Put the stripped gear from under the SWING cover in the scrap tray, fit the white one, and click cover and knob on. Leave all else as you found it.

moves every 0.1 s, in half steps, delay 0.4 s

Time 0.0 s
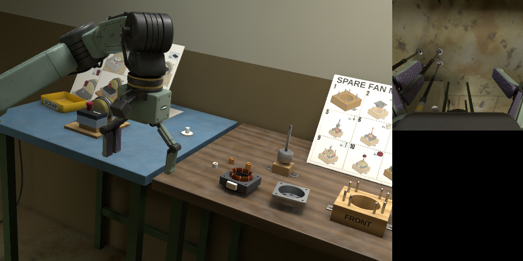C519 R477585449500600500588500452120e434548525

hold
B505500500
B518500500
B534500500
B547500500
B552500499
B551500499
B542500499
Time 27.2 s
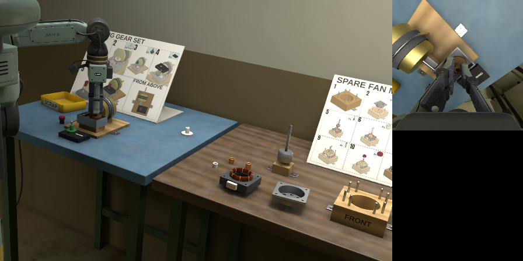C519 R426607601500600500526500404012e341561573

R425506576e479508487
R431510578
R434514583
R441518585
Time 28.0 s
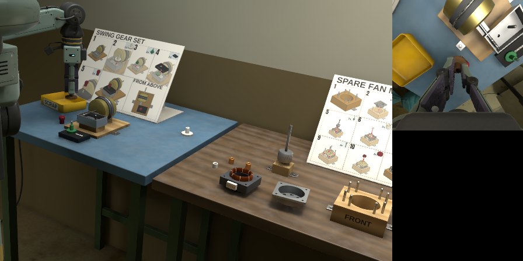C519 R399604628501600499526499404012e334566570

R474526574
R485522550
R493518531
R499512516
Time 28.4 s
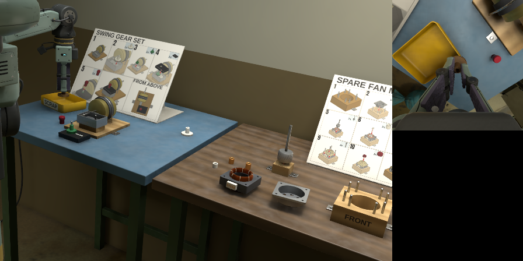C519 R388609647501600499526499404012e341568574

R503504505
hold
hold
R502512501
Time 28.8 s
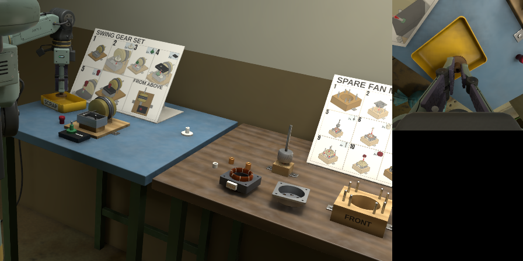C519 R385613656500600500526500404012e345570577

R502526501
R500536500
R500536500
R500530500
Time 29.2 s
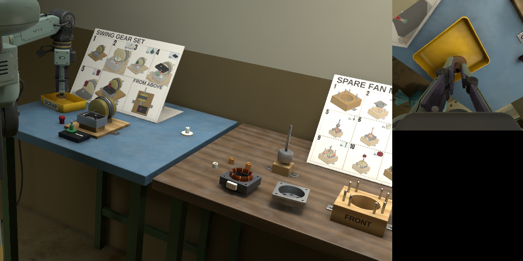C519 R385614657500600500526500404012e345571577

R500520500
R500512500
R500508500
hold
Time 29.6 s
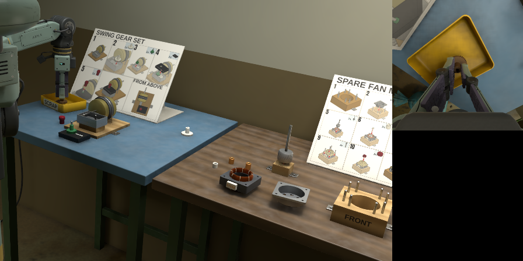C519 R385621657500600500526500404012e344575577

hold
hold
hold
R500502500500500500510
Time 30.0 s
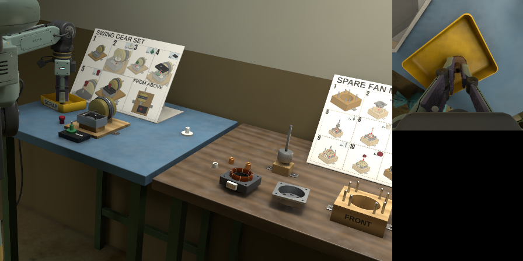C519 R385623657500600500526500404012e344576577

hold
hold
hold
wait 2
R500490500
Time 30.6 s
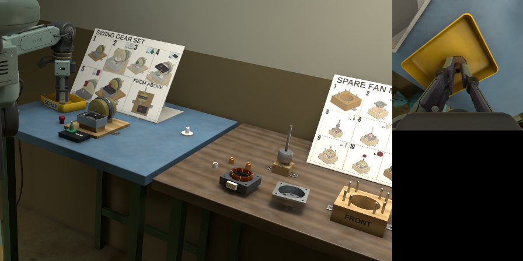C519 R385623657500600500526500404019e343576577

R500472500e504480499
R513462498500500500503e510476501
R537466496e521480506
R567474493500500500504e535484515
R591476487e545484518
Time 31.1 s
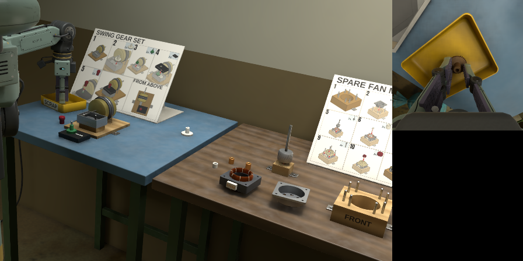C519 R385622657500600500526500404022e344574577

R606478481e553484520
R613480479
R611484477500500500504
R612486475
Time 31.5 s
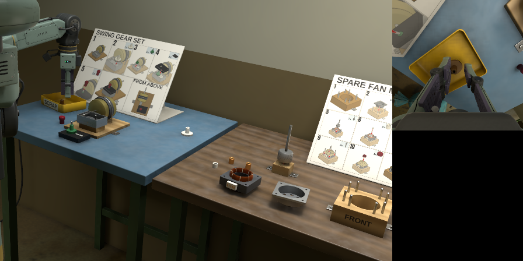C519 R395615656500600500526500404026e350570580

R611486470e562488514
R612488468e566486511
R607490469500500500503e568490510
R608492467e572498509
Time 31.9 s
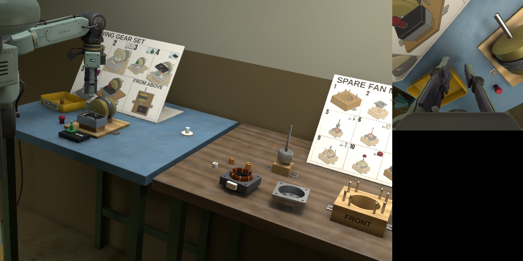C519 R418611651500600500526500404030e363569584

R609492463e574496505
R610494460e575494501
R608496459501500498504e575496499
R606500459e578498496
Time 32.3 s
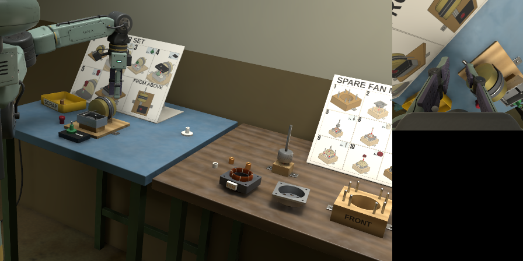C519 R441609645499600500527500404033e377567586

R607502457e581502493
R605504454e581500488
R605508450e582500485
R603514449
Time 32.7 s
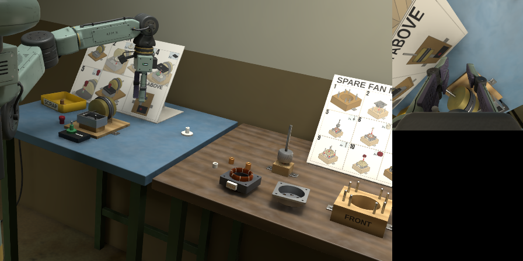C519 R464608637500600500527500404037e394566586

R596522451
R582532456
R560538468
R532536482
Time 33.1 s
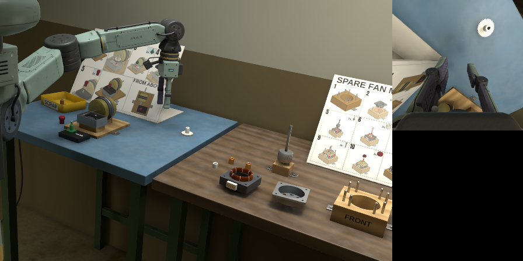C519 R486609627500600500527500404037e411566583

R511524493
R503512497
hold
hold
